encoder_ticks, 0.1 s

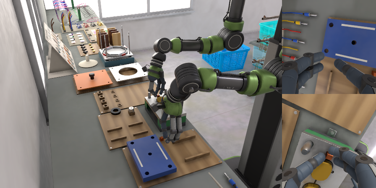R joints 8 -5 101 24 -69 139, 468 -237 91, -9 -1 -100, -86 -50 8, 10, tips 0 -16 145, 12 8 145, -12 15 146. L joints -8 12 91 24 -85 99, 587 144 149, 21 25 -95, 10 -97 -23, 18, tips 0 18 145, 12 -17 146, -12 -17 146. Torso joints 784. Base. Camera 888 746 737, -28 -81 -52, -94 34 -3
2143,1989,3197,2324,1258,3633,10,0,-16,145,12,8,145,-12,15,146,1957,2182,3081,2316,1080,3176,18,0,18,145,12,-17,146,-12,-17,146,784,0,0,2048

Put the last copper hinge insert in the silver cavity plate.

2155,2000,3235,2333,1204,3619,13,0,-15,145,12,15,146,-12,14,146,1908,2181,3065,2253,1017,2990,19,0,18,145,12,-17,146,-12,-17,146,784,0,0,2048
